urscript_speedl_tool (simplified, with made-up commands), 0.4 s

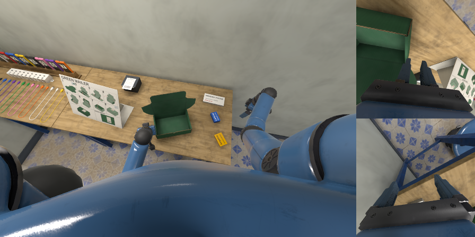R 479 807 457, -12 99 8, -56 0 -83, 94. L -182 750 303, -11 83 54, -98 0 -19, 27. Base. Camera 879, 0 90 44, 100 0 0

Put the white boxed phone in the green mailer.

right: speedl(in_tool([0.000, 0.000, 0.000, 0.00, 0.00, 0.00]), a=5)
right: rq_move(0)
left: speedl(in_tool([0.000, 0.000, 0.000, 0.00, 0.00, 0.00]), a=5)
left: rq_move(182)
set_base([0.003, -0.012, 0.203])
